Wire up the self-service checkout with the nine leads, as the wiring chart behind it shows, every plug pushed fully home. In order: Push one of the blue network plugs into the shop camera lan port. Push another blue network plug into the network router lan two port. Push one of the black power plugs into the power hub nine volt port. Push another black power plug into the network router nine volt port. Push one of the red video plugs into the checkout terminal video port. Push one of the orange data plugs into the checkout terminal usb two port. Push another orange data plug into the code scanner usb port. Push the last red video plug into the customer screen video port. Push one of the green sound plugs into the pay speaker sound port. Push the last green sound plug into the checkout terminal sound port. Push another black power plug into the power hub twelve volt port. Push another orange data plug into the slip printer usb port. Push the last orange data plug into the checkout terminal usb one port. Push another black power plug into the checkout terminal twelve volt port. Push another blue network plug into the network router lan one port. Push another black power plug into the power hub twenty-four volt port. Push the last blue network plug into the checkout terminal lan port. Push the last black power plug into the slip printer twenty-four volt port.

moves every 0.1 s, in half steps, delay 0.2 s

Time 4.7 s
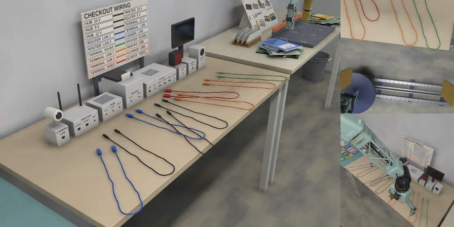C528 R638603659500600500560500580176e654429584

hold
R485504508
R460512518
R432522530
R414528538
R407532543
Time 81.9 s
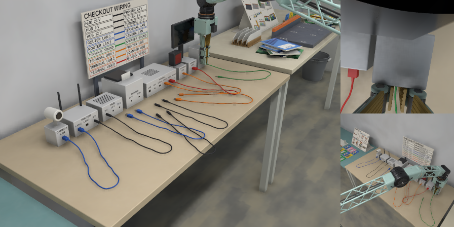C528 R545676749499600500559501581007e603560651

hold
hold
hold
hold
hold
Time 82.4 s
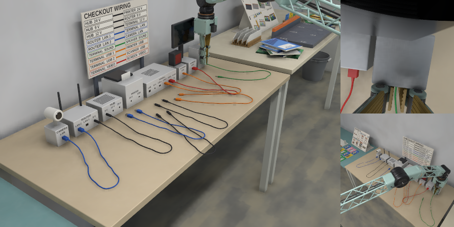C528 R545676749500600499559501581007e603561652

R500500500500500500510
hold
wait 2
R503494497499500499536
R508476491497498497500
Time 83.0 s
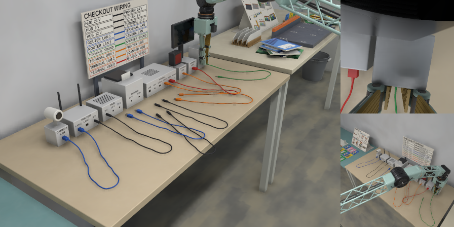C528 R545676749500600499558501581018e603561651

R515462481499492499500
R525470463500484500500
R533486449500478500500
R538494437499476499500
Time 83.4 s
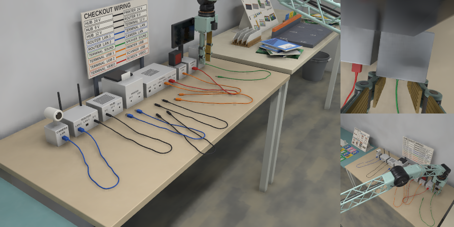C528 R546672747501600498556501583054e603555650

R545494427499472499500
R549496420499468499500
R548498417499466499500
R545500424496468499500
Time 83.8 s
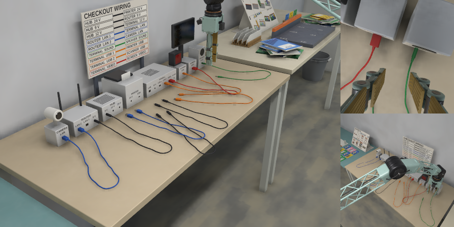C528 R554670734501600500540500592054e607531644

R537500439496474499500
R525500461497484497500
R512498481
hold
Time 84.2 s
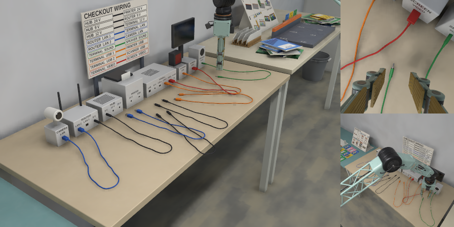C528 R564670718500600501518499598054e611513637

R499504501496500499500
hold
hold
hold
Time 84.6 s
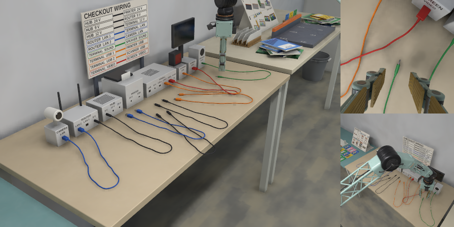C528 R565670715501600500515500599054e612512636

R500518500500510500469
R500536500500520500500
R499548499500522500500
R500544497500520500500
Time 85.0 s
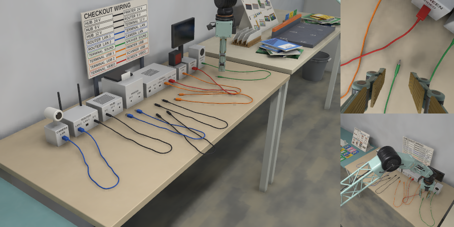C528 R565671715501600499518501598052e611513637

R500536497503512500500
R499526499
R499510499
R500504500500500500500
